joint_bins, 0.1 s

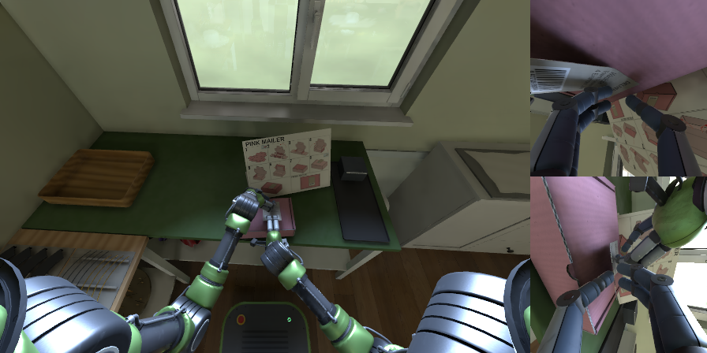R joints -44 -17 119 -20 -78 42, 457 -27 115, 94 4 -34, 34 1 94, 3, tips 0 -14 146, 12 6 146, -12 6 146. L joints -24 0 104 -19 -57 -102, 557 -17 97, 33 -55 -77, 82 57 -6, 18, tips 0 18 146, 12 -17 146, -12 -17 146. Torso joints 616. Base. Head 0 52. Camera 105 0 855, 61 0 -79, 0 -100 0

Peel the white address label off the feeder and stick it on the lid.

127 127 129 127 128 129 41 128 125 127 128 130 128 128 130 128 128 128 127 128 128 128 38 128 128 128 128 128 128 128 128 128 128 128 128 128 128 128
